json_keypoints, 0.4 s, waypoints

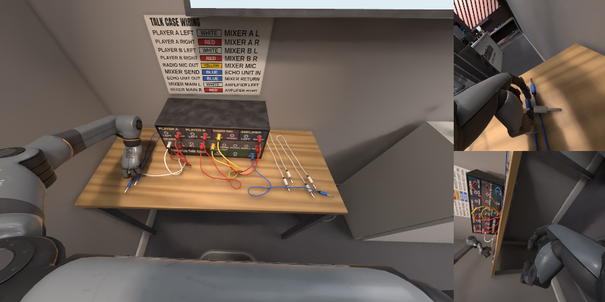R 87 -146 736, 21 96 20, 87 -9 -49, 13, tips 17 26 108, 26 67 109, 6 44 75, -13 41 67. L 470 437 830, 1 11 -99, 99 10 2, 13, tips 17 -26 107, 26 -66 109, 6 -44 75, -13 -40 67. Base. Head 2 52. Camera 125 3 1440, 61 2 -79, 3 -100 0
{"right": {"points": [61.5, -260.8, 713.0, 72.7, -144.4, 744.4, 101.1, -147.4, 728.4], "thumb": [17.4, 26.0, 107.9], "index": [25.8, 66.6, 108.8], "middle": [5.6, 43.8, 74.8], "ring": [-13.1, 40.7, 67.1]}, "left": {"points": [468.8, 423.3, 949.2, 486.0, 438.7, 830.4, 453.6, 435.3, 829.7], "thumb": [17.2, -26.0, 107.3], "index": [25.7, -66.3, 108.7], "middle": [5.6, -44.0, 74.9], "ring": [-13.1, -40.2, 66.7]}, "base": [0.0, 0.0, 0.000], "head": [0.034, 0.909]}

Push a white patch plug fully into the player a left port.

{"right": {"thumb": [17.7, 25.3, 108.4], "index": [25.4, 66.5, 108.7], "middle": [5.6, 43.8, 74.9], "ring": [-13.3, 40.7, 66.5]}, "left": {"points": [467.5, 420.8, 930.6, 484.8, 436.2, 811.7, 452.2, 432.8, 811.0], "thumb": [18.0, -25.3, 107.7], "index": [26.1, -66.8, 109.0], "middle": [5.6, -43.9, 74.1], "ring": [-13.3, -40.2, 66.7]}, "base": [0.1, 0.0, 0.000], "head": [0.032, 0.909]}
